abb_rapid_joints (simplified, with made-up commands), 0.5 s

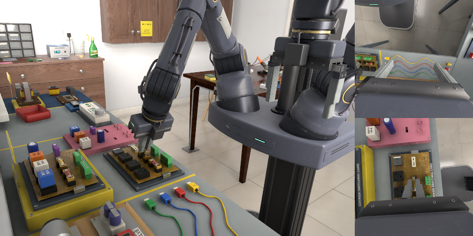R joints -32 59 -15 85 -33 61 -44, 500 -101 59, 0 -42 -91, -100 2 0, 9. L joints -22 2 -17 109 -21 72 11, 361 256 265, 0 0 -100, 0 100 0, 110. Torso joints 516. Base. Camera 855 522 414, -57 -75 -35, -80 60 3
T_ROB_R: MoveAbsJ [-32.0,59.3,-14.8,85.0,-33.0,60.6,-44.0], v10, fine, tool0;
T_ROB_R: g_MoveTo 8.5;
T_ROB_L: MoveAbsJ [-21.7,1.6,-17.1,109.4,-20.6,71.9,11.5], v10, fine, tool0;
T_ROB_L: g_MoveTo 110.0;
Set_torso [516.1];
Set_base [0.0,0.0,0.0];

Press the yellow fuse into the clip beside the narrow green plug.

T_ROB_R: MoveAbsJ [-31.3,61.5,-15.0,84.9,-33.4,58.4,-43.2], v40, fine, tool0;
T_ROB_R: g_MoveTo 0.0;
T_ROB_L: MoveAbsJ [-21.7,1.6,-17.1,109.3,-20.6,71.9,11.5], v10, fine, tool0;
Set_base [-0.2,0.0,0.0];
